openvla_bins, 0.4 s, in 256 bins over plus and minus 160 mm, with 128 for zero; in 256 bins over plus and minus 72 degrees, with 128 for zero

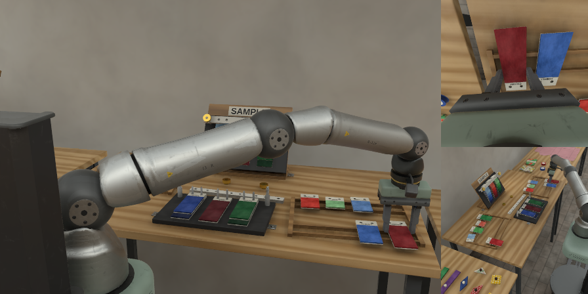R 443 199 1111, 3 93 36, -99 -3 15, 51. Base. Camera 533, -1 -96 -28

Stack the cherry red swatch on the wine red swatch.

108 106 130 128 128 128 107 128 128 128
